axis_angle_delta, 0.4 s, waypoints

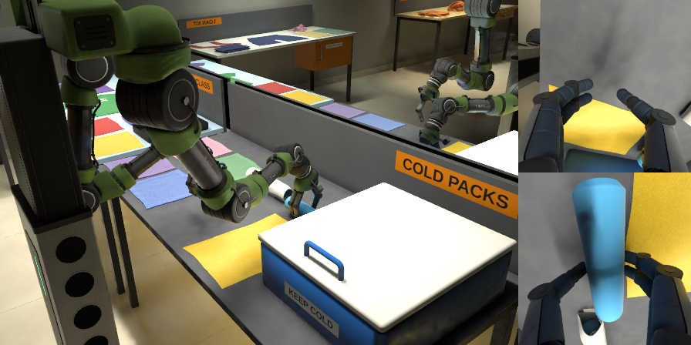R 648 -1 847, 0 0 -100, -100 1 0, 46, tips 0 -31 145, 12 32 147, -12 32 146. L 385 218 927, 0 0 -100, 98 21 0, 34, tips 0 26 146, 12 -25 146, -12 -25 147. Base. Camera -263 -1050 1644, 52 74 -42, 81 -58 -4

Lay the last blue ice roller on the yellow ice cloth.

right position: -15.3 -0.4 2.9; rotation: -0.15 0.90 0.40 0.1; gripper: 3.1; thumb: 0.0 2.1 -0.6; index: 0.0 -1.9 -0.4; middle: 0.0 -1.8 -0.4
left position: 0.0 0.0 0.0; gripper: 3.4; thumb: 0.0 0.0 0.0; index: 0.0 0.0 0.0; middle: 0.0 0.0 -0.1
base: 0.0 0.0 0.0
